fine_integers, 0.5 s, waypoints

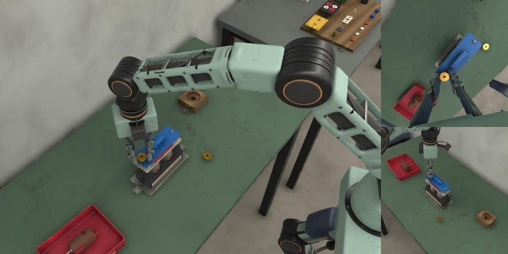R 626 36 1006, 0 0 -100, -84 -55 0, 25. Base. Camera 333 531 1841, 19 -59 -79, -95 -31 1
62598,3576,100599,-27627,14917,19,2512,0,0,0

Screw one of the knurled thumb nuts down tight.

62626,3468,100706,-14611,27797,-8,1549,-8,-7,-1
